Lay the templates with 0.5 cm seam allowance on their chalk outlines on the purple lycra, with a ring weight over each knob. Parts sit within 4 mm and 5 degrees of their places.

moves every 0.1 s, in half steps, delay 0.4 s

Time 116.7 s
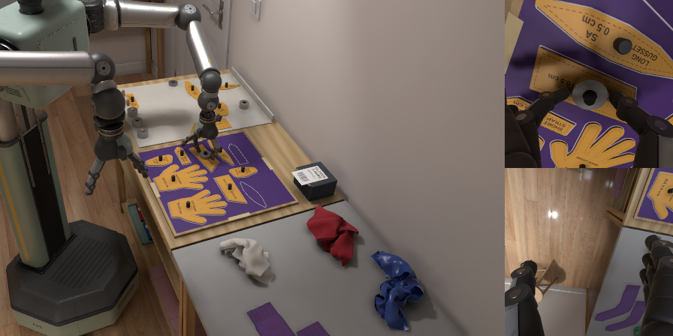C539 R430714491500600501575499567126t500425645i523574647m500574647r477574647e359627469 L481789625500600500584500445049t500534645i523402633m500468647r477404635e454679682

L491452525i500497497
L480456553500498500500
L467468587500496500500
L458482612500496500500
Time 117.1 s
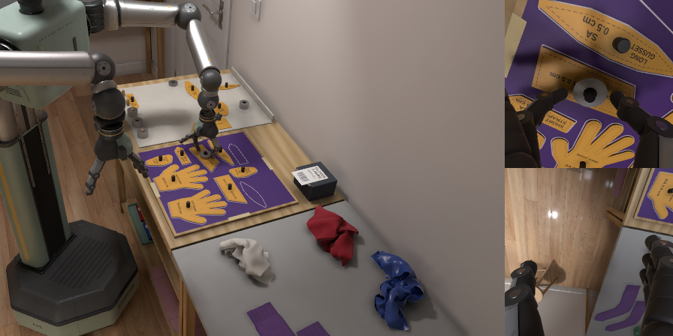C539 R430714491500600501575499567126t500425645i523574647m500574647r477574647e359627469 L481786625500600500584500445054t500536645i523399631m500465647r477398629e454678682

L456492620500496500500e434492596
L454498619500494500500e426494591
L455498617500494500500
L454498619500494500500
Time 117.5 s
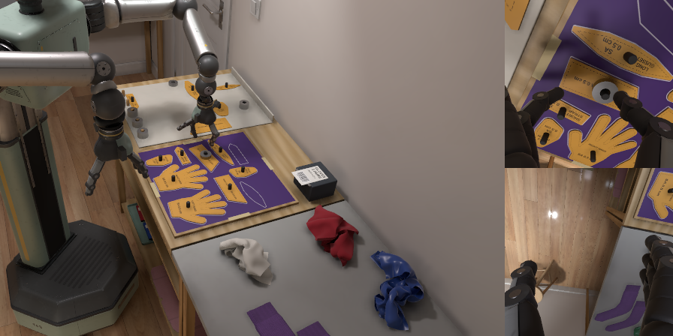C539 R430714491500600501575499567126t500425645i523574647m500574647r477574647e359627469 L476778636500600500584500446061t500540645i523399631m500461647r477398629e448673695

L456498620500494500500
L457500618502494501500
L455498617502494501500
L455498617501494498500
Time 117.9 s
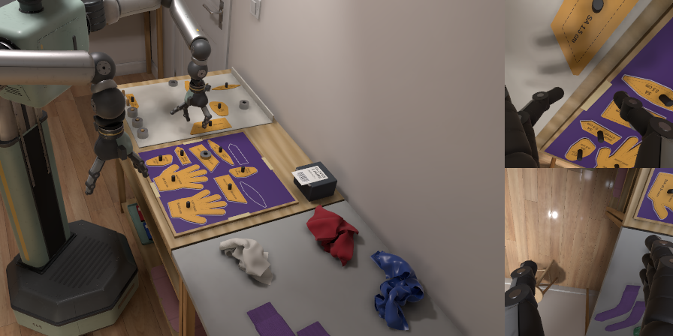C539 R430714491500600501575499567126t500425645i523574647m500574647r477574647e360627469 L467777662500600500586500450061t500540645i523399631m500461647r477398629e431672717

L454498619501494498500
L454498619500494500500
L455498617500494500500e411508516
L454498619502494501500e421510510
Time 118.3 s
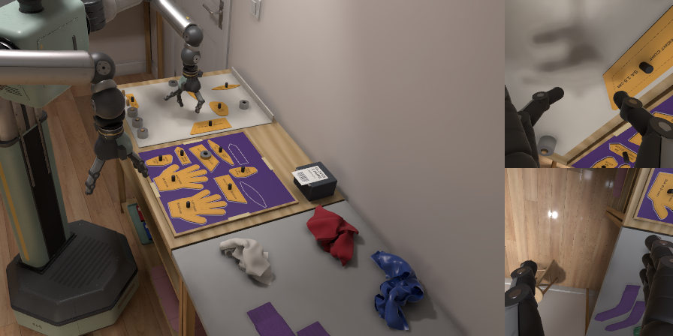C539 R430714491500600501575499566126t500425645i523574647m500574647r477574647e360627469 L457777688500600500589500454061t500540645i523399631m500461647r477398629e407674732

L457498618503494499500e428504505
L455498617501494498500e439498502
L455500617500494500500e456494501
L456504611502496501500e470496499
